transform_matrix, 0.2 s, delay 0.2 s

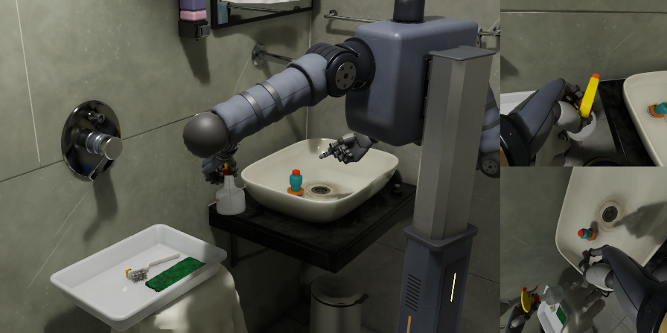R 365 -61 960, 29 94 -21, 59 -34 -73, 0, tips 33 78 94, 28 107 124, 5 40 64, -10 38 58, -22 37 55. L 433 260 944, 12 -59 -80, -91 -39 16, 23, tips 16 -30 124, 22 -69 125, 4 -67 125, -12 -62 122, -27 -64 109. Base. Camera -911 1148 1622, 75 -54 -38, -58 -81 0
right matrix: 0.751 0.594 0.287 0.365 -0.086 -0.343 0.936 -0.061 0.654 -0.728 -0.206 0.960; gripper: 0.000; thumb: 0.033 0.078 0.094; index: 0.028 0.107 0.124; middle: 0.005 0.040 0.064; ring: -0.010 0.038 0.058; little: -0.022 0.037 0.055
left matrix: 0.408 -0.906 0.115 0.433 -0.702 -0.392 -0.595 0.260 0.584 0.162 -0.796 0.944; gripper: 0.023; thumb: 0.016 -0.030 0.124; index: 0.022 -0.069 0.125; middle: 0.004 -0.067 0.125; ring: -0.012 -0.062 0.122; little: -0.027 -0.064 0.109
base: 0.000 0.000 0.000

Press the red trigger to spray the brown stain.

right matrix: 0.751 0.595 0.287 0.365 -0.086 -0.342 0.936 -0.061 0.655 -0.727 -0.205 0.961; thumb: 0.033 0.078 0.095; index: 0.029 0.110 0.122
left matrix: 0.272 -0.926 -0.261 0.383 -0.876 -0.126 -0.465 0.154 0.398 0.356 -0.846 0.959; gripper: 0.008; thumb: 0.021 -0.059 0.112; index: 0.020 -0.046 0.118; middle: 0.004 -0.059 0.122
